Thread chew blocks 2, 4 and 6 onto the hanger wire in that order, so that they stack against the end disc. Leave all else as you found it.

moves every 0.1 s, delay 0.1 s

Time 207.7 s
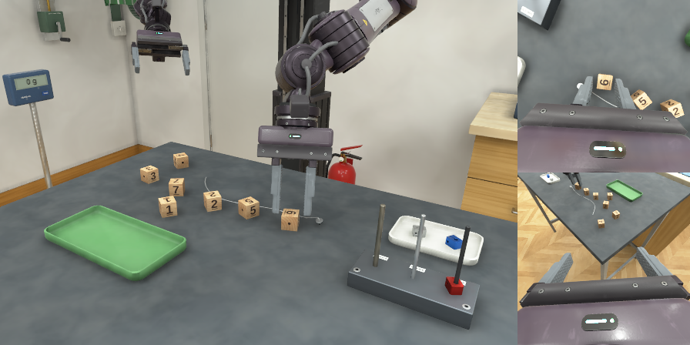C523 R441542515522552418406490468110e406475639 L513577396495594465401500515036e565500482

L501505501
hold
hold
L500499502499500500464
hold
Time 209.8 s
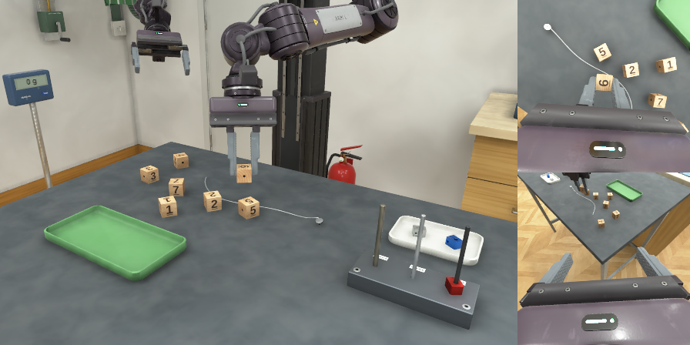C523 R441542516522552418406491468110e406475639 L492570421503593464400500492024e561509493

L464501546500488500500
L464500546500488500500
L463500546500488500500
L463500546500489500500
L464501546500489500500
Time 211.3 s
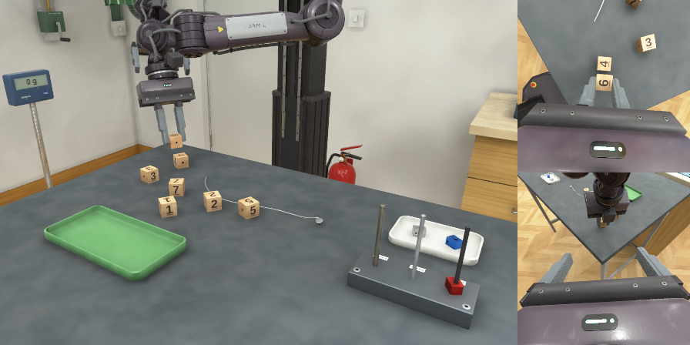C523 R441542516522552418406491468110e406475639 L456571465516593469411500454024e534512502

L503513501
L503516500
L502515499
L502510499
L502504498
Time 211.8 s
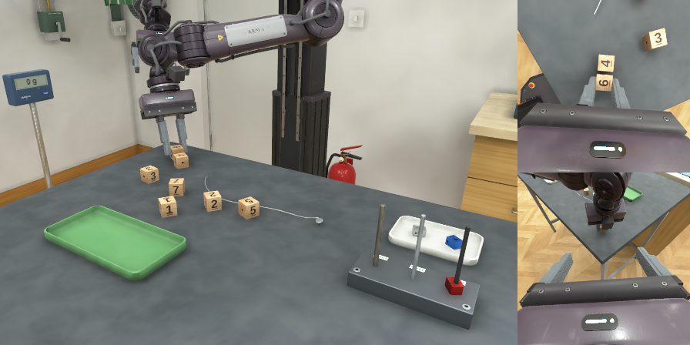C523 R441542516522552418406491468110e406475639 L456578466517593469411500454024e534512501

hold
hold
hold
L503500498
L504501496500500500511
hold
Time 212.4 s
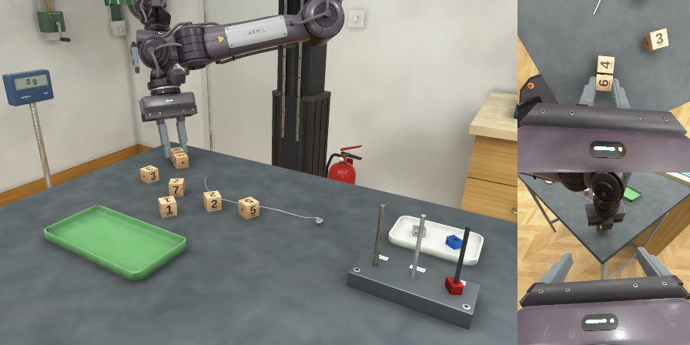C523 R441542516522552418406491468110e406475639 L457579465516593469411500454024e534512501

hold
hold
hold
hold
L501490500
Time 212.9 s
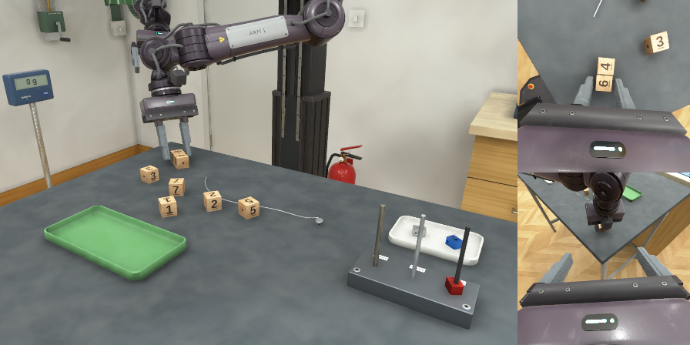C523 R441542516522552418406491468110e406475639 L457580464517593469411500454035e534512501

L502480499500500500508
L505476495500505500500
L508477488500511500500
L511485479500519500500
L514495472500525500500
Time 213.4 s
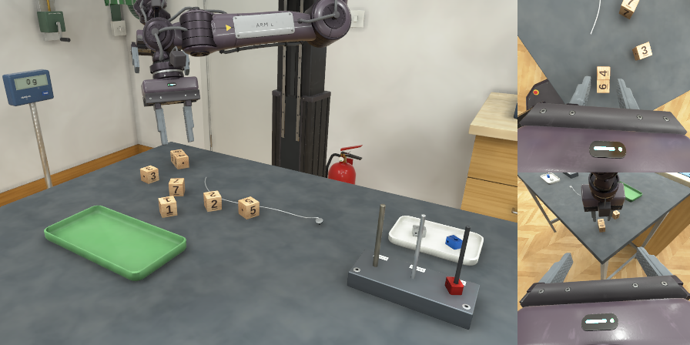C523 R441542516522552418406491468110e406475639 L459569460512593467406500465043e538512501

L516500469500527500500
L515500469500528500503
L515499470500529500500e521495489
L515499471500528500500e520494488
L515500471500528500500e517491484
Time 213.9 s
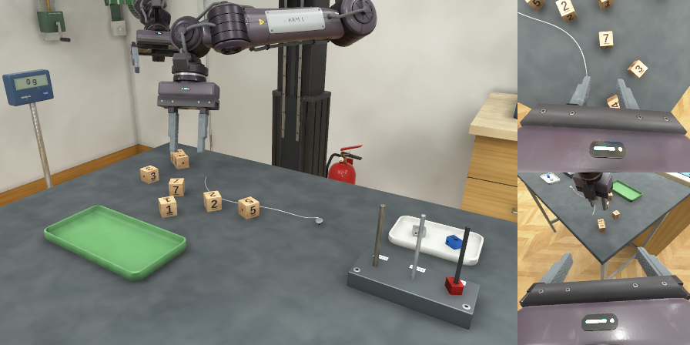C523 R441542515522552418406491468110e406475639 L467569443494593465402500518043e550511495

L515500471500528500500e516488481
L515499471500528501500e515485480
L515499471500528501500e512484479
L516499472500528500500e508483479
L516499472500528500500e504482479
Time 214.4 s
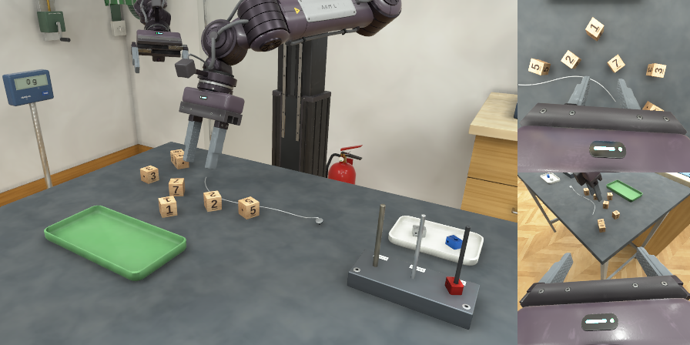C523 R441542515522552418406490468110e406475639 L475569427477593473425500566046e559504485

L515499473500528500500e500481479
L515499474500527500500e495482480
L513499479500522500500
L510499485500516500500
L505499493500509500500
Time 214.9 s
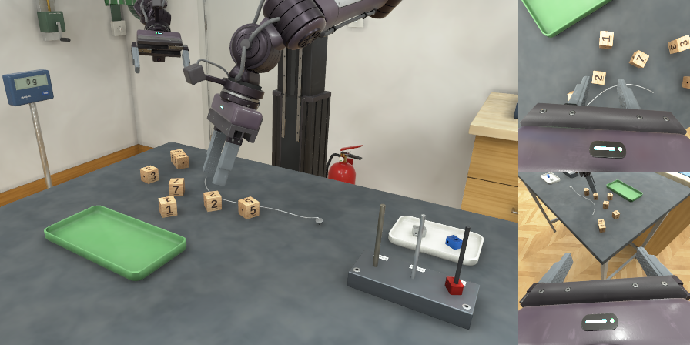C523 R441542515522552418406490468110e406475639 L482570413467593487463500593046e560495475

hold
hold
hold
hold
L499508500500497500496
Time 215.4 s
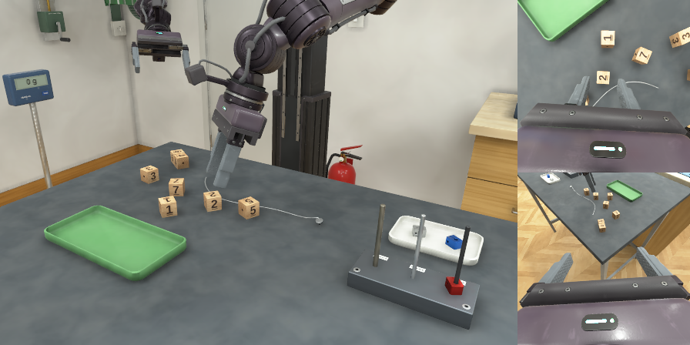C523 R441542515522552418406490468110e406475639 L483569412466593488468500595046e558493473

L498516498500495500500
L498518499500496500500
L499515500
L500513501500499500500
L501510501
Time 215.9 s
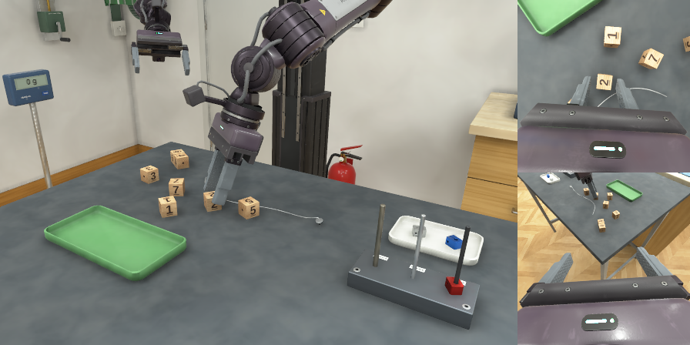C523 R441542515522552418406490468110e406475639 L482578411467593487463500593042e555494474

L501505501
hold
hold
L501499502500500500460
L501499502500500500460
L501499501499500500460
